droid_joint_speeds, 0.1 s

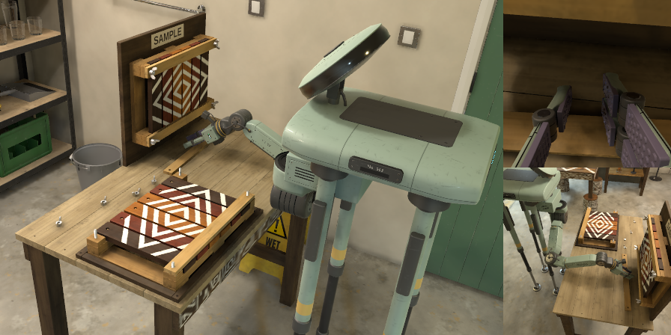R joints 90 66 -69 98 -106 58 -8, 798 -349 36, 81 9 -58, 11 -99 0, 30. Torso joints 590. Base. Camera -216 1241 1006, 37 -79 -49, -88 -46 7

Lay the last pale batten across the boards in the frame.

[0.22, -0.05, -0.01, 0.23, 0.04, 0.07, 0.00, 0.75, 0.000, 0.000, 0.000, 0.00]
